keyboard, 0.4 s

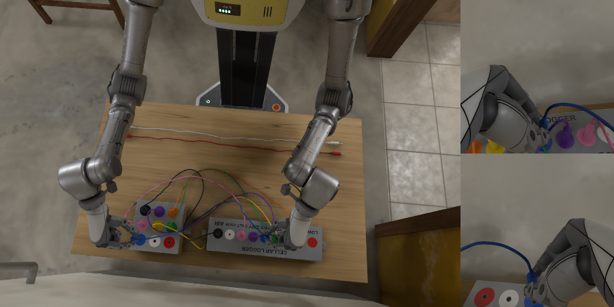R -282 916 52, 55 82 -16, -27 0 -96, 2, tips 16 37 135, 17 63 136, 7 48 69, -11 46 61. L 107 955 56, -57 82 -5, -8 0 100, 0, tips 17 -38 134, 17 -61 135, 7 -48 69, -11 -46 62. Base. Camera 1045, -1 95 31, 100 1 0

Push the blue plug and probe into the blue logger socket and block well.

R> f8 x2 thumb 0 1 0 L> f10 thumb 2 -11 -5 index 3 11 -6 middle 0 -1 -1 ring 0 -1 -1
